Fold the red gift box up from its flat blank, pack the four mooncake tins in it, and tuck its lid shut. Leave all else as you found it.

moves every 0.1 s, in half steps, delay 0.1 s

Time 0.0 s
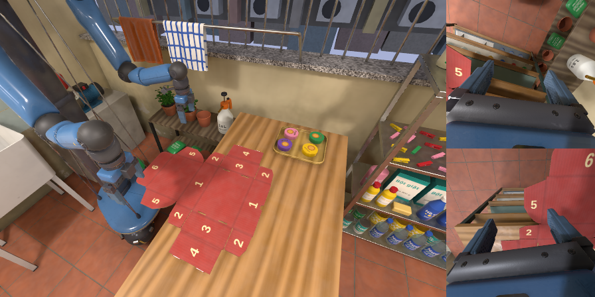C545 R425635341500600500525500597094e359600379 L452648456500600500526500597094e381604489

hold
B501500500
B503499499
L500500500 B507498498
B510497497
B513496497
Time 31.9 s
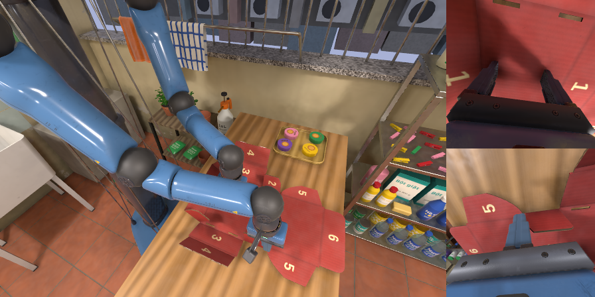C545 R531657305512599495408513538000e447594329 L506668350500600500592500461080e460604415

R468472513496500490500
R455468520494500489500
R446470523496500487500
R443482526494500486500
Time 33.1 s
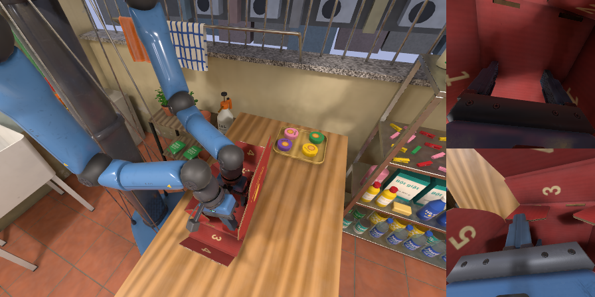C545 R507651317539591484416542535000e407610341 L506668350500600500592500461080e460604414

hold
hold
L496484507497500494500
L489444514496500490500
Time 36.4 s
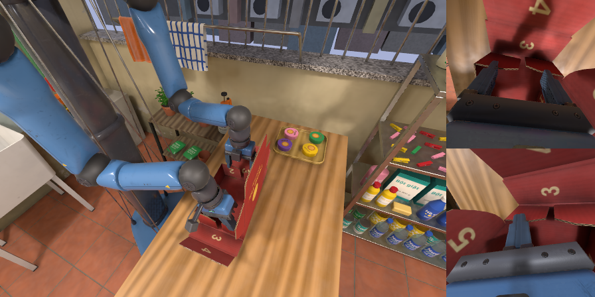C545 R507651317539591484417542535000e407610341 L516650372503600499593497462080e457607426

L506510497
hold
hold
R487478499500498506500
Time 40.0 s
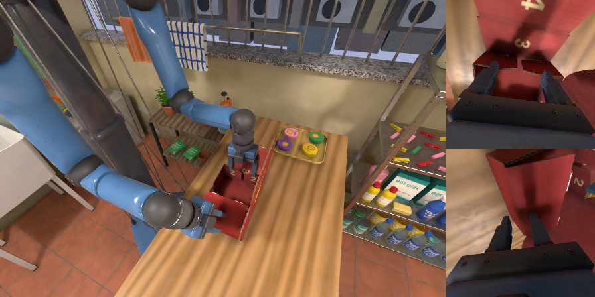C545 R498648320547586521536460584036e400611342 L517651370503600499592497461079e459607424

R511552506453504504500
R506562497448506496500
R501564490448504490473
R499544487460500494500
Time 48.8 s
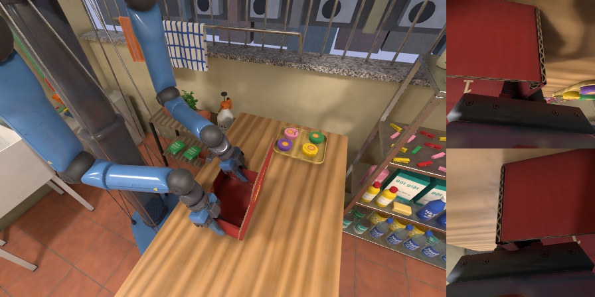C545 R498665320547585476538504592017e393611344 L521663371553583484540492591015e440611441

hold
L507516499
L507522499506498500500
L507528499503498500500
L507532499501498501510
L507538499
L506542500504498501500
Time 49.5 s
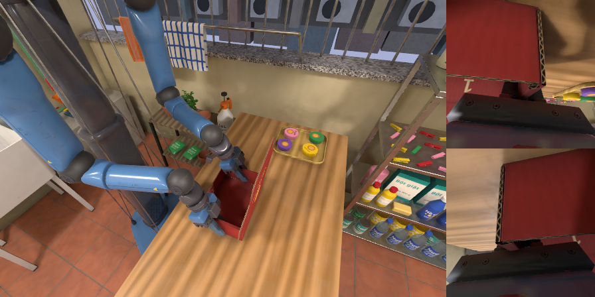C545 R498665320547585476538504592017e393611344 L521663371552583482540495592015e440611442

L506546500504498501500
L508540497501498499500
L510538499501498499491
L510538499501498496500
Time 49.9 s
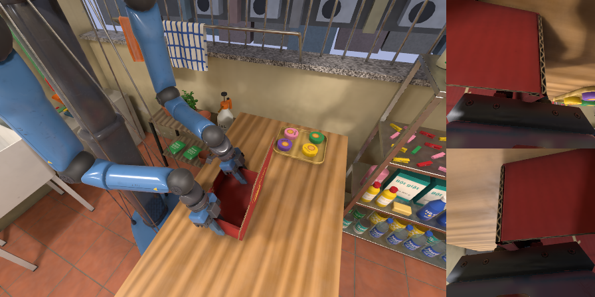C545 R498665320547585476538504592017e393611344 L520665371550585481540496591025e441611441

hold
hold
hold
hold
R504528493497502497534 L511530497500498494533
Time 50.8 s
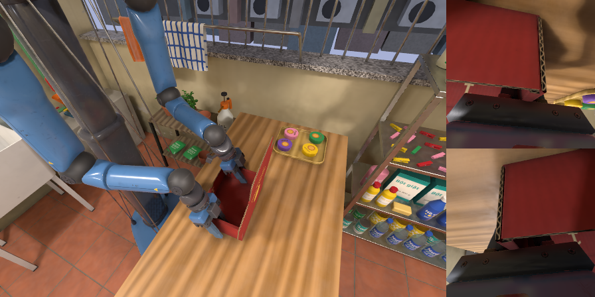C545 R498665320545586478539503592051e393611344 L520665370547586482540497592029e441611441

R507496496503502500500 L510496499499498501500
R500476497503500500500 L500466503500498503500
R492448503503500500500 L487430507499500501500
R480426509 L477410514499500504500
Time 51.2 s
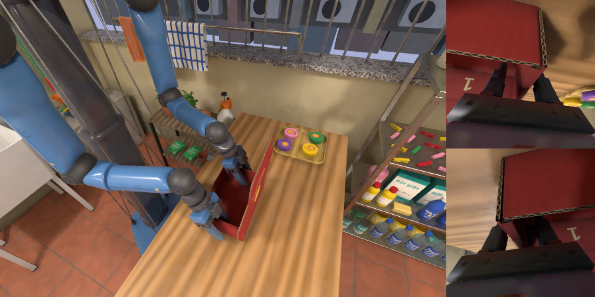C545 R499661319545587480539502592051e393611344 L521660370545587482539498592050e441611441

R475414509503500503500 L479410521
R472422492 L496436544500500503500
R472440469503500500500 L517466568
R467462442501500499500 L536486583
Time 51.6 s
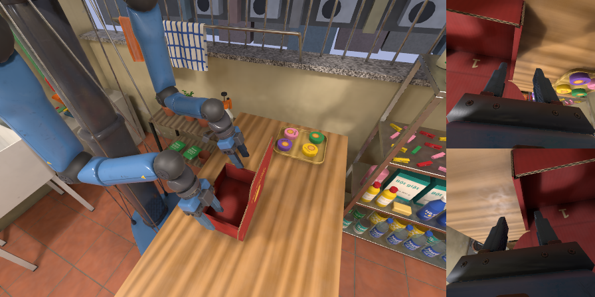C545 R492642318544588481539500592051e391611345 L519642380543588481540500592050e437611444

R464476422499500499500 L544496592
R462482414497500497500 L550502592
R462484417 L554504590
R474490449499502499500 L555504589
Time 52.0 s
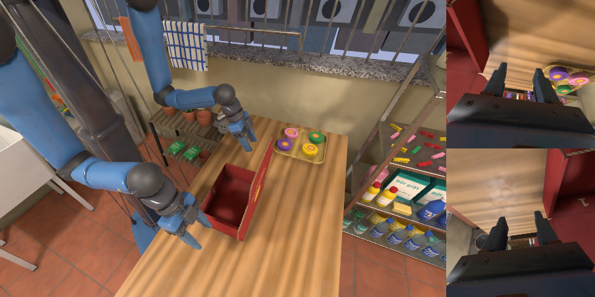C545 R484637300546587481539500592051e390611347 L529642400543588481540500592050e435611445

L558506589501498501500
R501502499 L560508588
L561506586
L562506579
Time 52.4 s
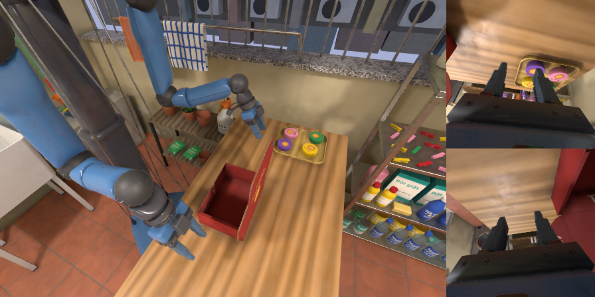C545 R483637298546587480540500592051e390611347 L542643419542589481539500592050e441611442

L568506568500500500533
L579508548
L589510529
L599510514
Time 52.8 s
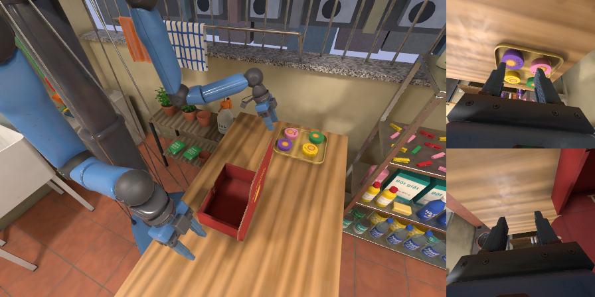C545 R483637298546587480540500592051e390611347 L559645431542589481540501592068e456609442

L603510504503500500500
L603510501
L605510500
L605510500
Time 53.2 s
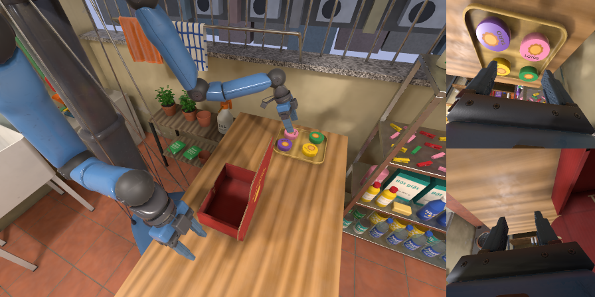C545 R483637298546587480540500592051e390611347 L582647432542589482540500592083e478602442

L602508500
L596508500
L591508500
L562506500
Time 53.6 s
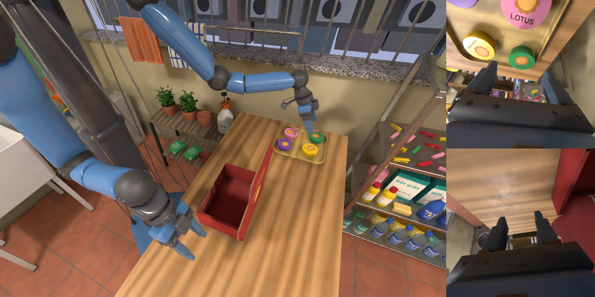C545 R483637298546587480540500592051e390611347 L604649432542589482540500592083e499588443

L525502500
hold
L499498499500500500500
hold
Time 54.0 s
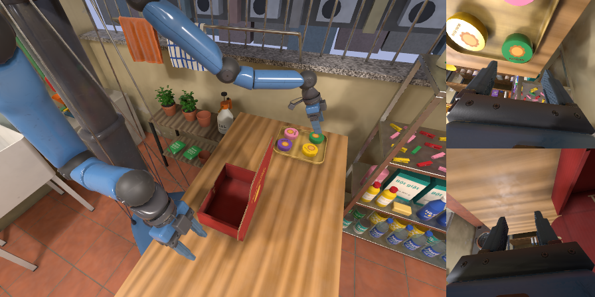C545 R483637298546587480540500592051e390611347 L607650432542589482540500592083e503584443

hold
hold
hold
L497500500
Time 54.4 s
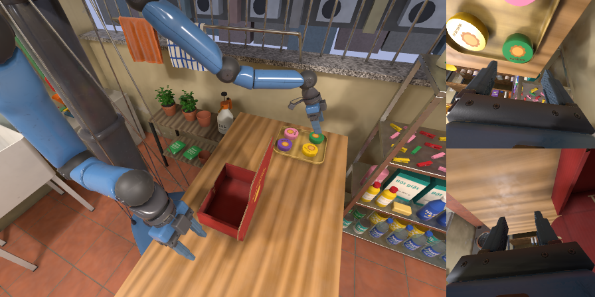C545 R483637298546587480540500592051e390611347 L607650432542589482540500592083e504584443

L494496503
L494496503
hold
L497500500
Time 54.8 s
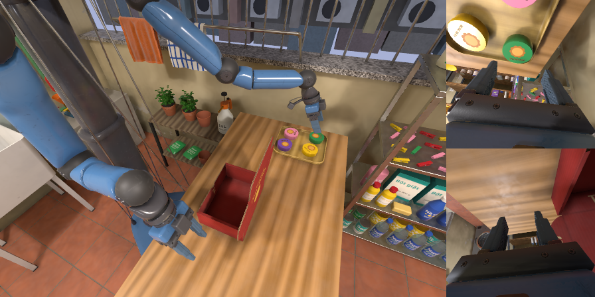C545 R483637298546587480540500592051e390611347 L606649433542589482540500592083e503585443

hold
hold
L503530489
L508556477
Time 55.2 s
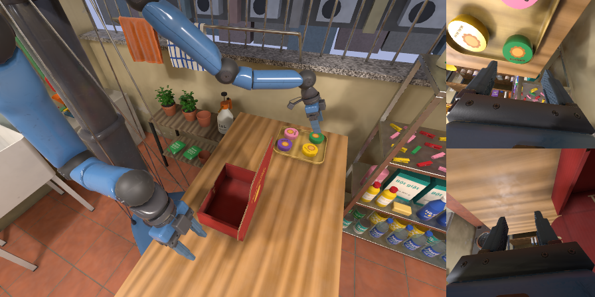C545 R483637298546587480540500592051e390611347 L606650432542589482540500592083e502585443

L510558482
L507546490500500500475
L501528496
L500508500
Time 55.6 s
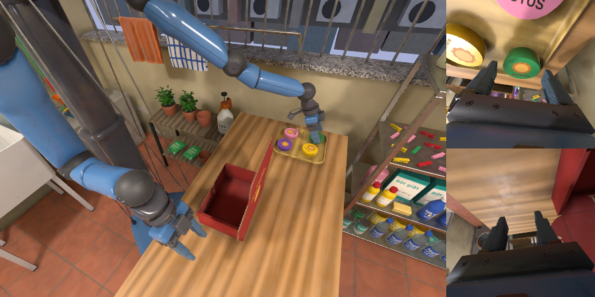C545 R483637298546587480540500592051e390611347 L608662429541589482540500592076e511576441

L499500501
hold
hold
hold
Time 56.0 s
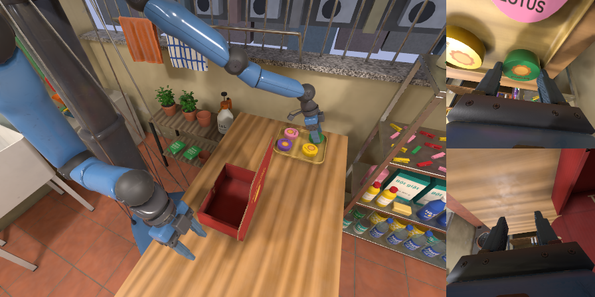C545 R483637298546587480540500592051e390611347 L608662429542589482540500592065e511576441

L500500500500500500504
hold
L500498500
hold
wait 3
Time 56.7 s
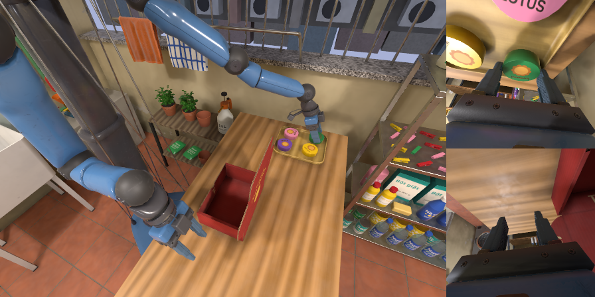C545 R483637298546587480540500592051e390611347 L608662429541589482540500592065e511575441

L500498500
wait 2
L493476499
L487456499
L483448497
L479450496
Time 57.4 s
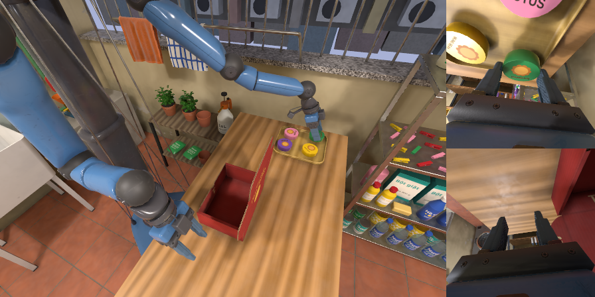C545 R483637298546587480540500592051e390611347 L607658429541589482540500592065e506582441

L453460499
L426472500
L407480503
L395484503
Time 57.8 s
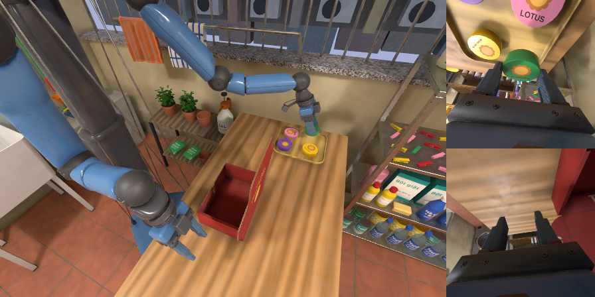C545 R483637298546587480540500592051e390611347 L594648428542589482540500592065e487597441

L391488505
L390488503
L393488503
L394490502
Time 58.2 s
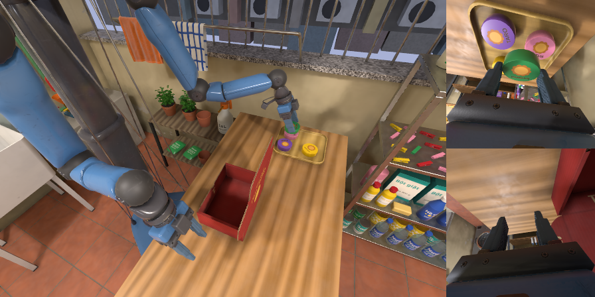C545 R483637298546587480540500592051e390611347 L570645429542589482540500592065e464607442

L401492492
L407492478
L419492454
L433494431
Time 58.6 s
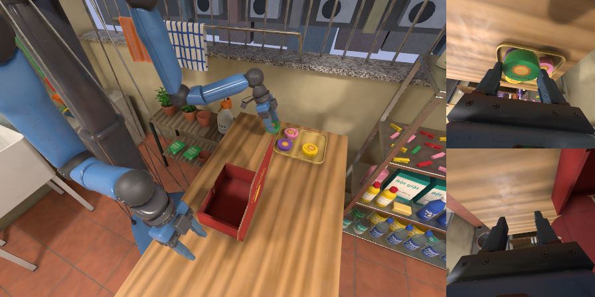C545 R483637298546587480540500592051e390611347 L552643427542589482540500592065e449610442

R500500500 L443496415
L447498408
L450498405
L450498405
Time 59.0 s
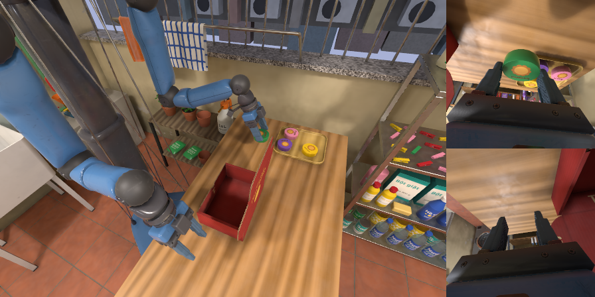C545 R483637298546587480540500592051e390611347 L537642407542589483539500592065e439611443

L452496404
L453496403
L456498400
L459498400
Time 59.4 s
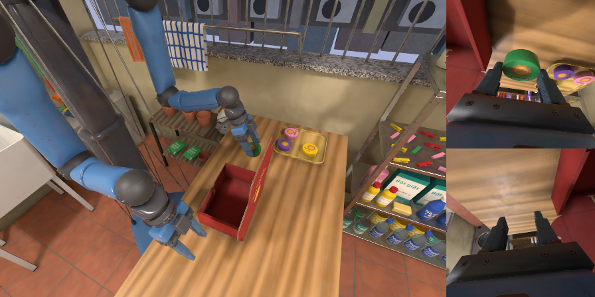C545 R483637298546587480540500592051e390611347 L526642385542589482539500592065e441611441

L463498398
L466498398
L466500398
L466500398
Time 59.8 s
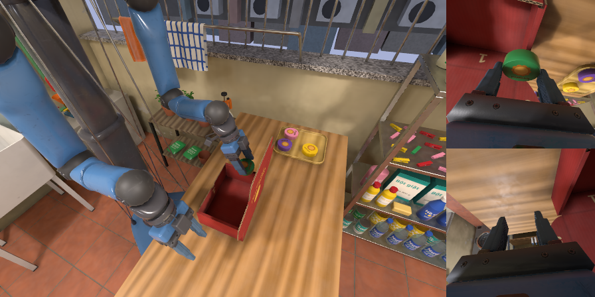C545 R483637298546587480540500592051e390611347 L519642366542589482539500592065e445610435

L466498398
L466498398
L474512410
L484530425
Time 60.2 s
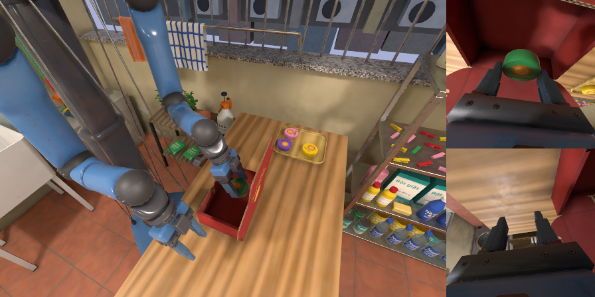C545 R483637298546587480540500592051e390611347 L512642343542589482539500592065e450608422

L503556452
L518578476
L518578493
L507564501500500500511
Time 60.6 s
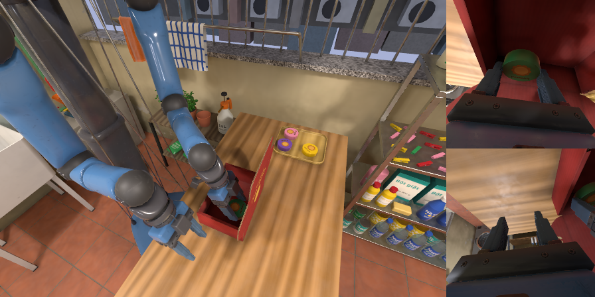C545 R483637298546587480540500592051e390611347 L512653331542589482540500592065e453605414

L501538504
L499514501
L500502500
hold
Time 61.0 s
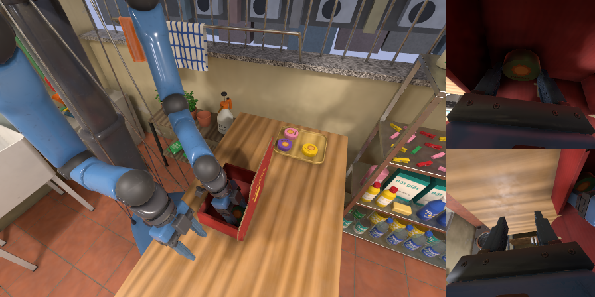C545 R483637298546587480540500592051e390611347 L513663331542589482539500592073e454605413

hold
hold
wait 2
L492452503504500513500
L484410510510500524500
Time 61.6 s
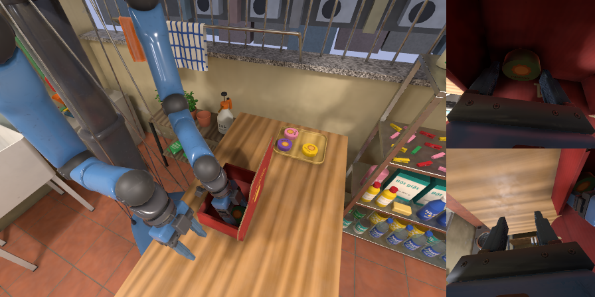C545 R483637298546587480540500592051e390611347 L513662331540590483540500592076e454605413

L490408524510500524500
L497430545509500520500
L509458574506500511500
L519486598503500506500
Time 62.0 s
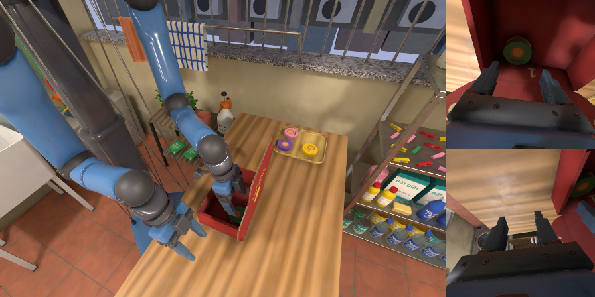C545 R483637298546587480540500592051e390611347 L511645336527596488540501592076e457604412

L523498610503500503500
L526498610
L524500609501500501500
L524500606
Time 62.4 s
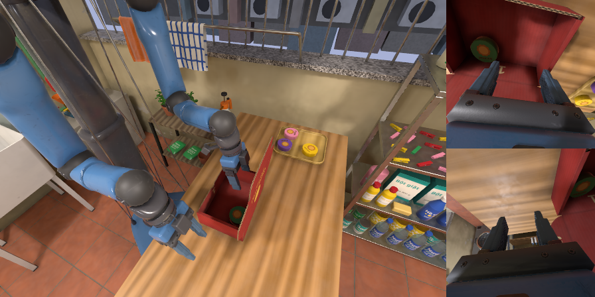C545 R483637298546587480540500592051e390611347 L516643359524596489540500592076e453608425

L526500605
L530498603501500501500
L540498599
L550500595
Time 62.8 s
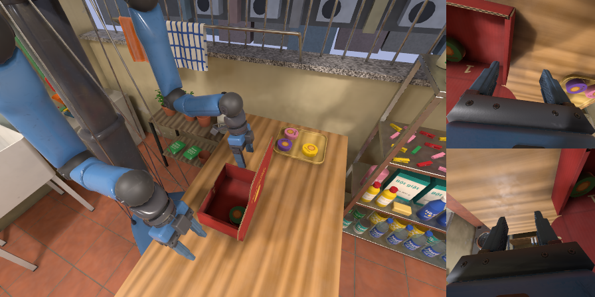C545 R483637298546587480540500592051e390611347 L521643382523597489540501592076e448610436

L558500592503500500500
L565500585503500503500
L574502571
L581504558503498500507
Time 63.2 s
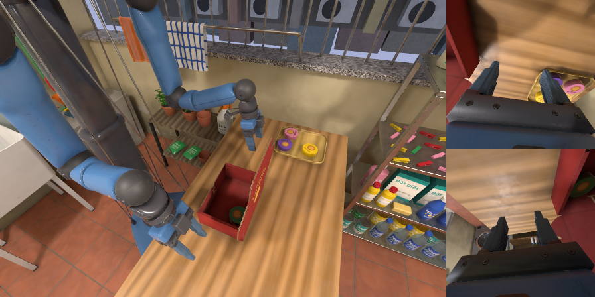C545 R483637298546587480540500592051e390611347 L533643402521597490540501591076e450610438

L592508538503498500500
L599510520501500501500
L605512505
L607514497
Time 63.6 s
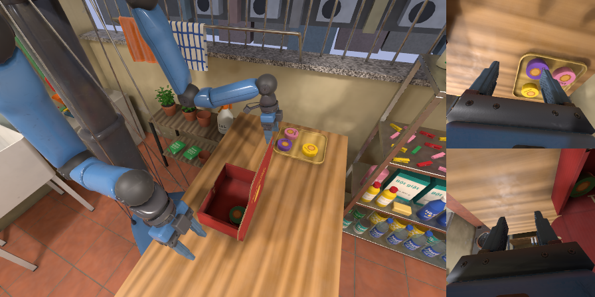C545 R483637298546587480540500592051e390611347 L556645412520598491540501592083e471605435

L609514493501500501500
L607512494
L602512494
L596512494
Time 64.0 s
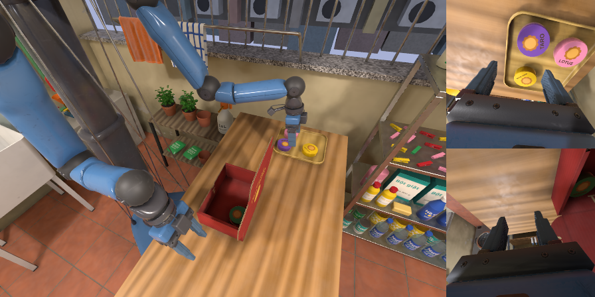C545 R483637298546587480540500592051e390611347 L576648411519598491540501592083e487596433

L566506496501500499500
L527500496
hold
hold
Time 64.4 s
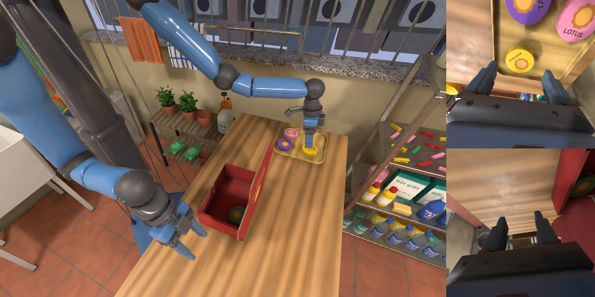C545 R484637298546587480540500592051e390611347 L591650411519598492540500592083e501585431

hold
hold
hold
L501502499
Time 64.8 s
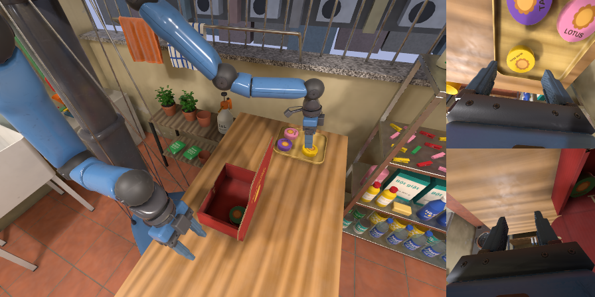C545 R483637298546587480540500592051e390611347 L590650410519598492540500592083e501586431

hold
hold
hold
L506528497500498500500
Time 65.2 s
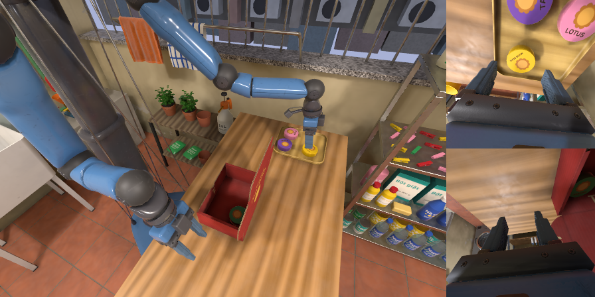C545 R483637298546587480540500592051e390611347 L591650410519598492540500592083e501585430

L513558496
L513560496
L508546497500500500475
L504526499
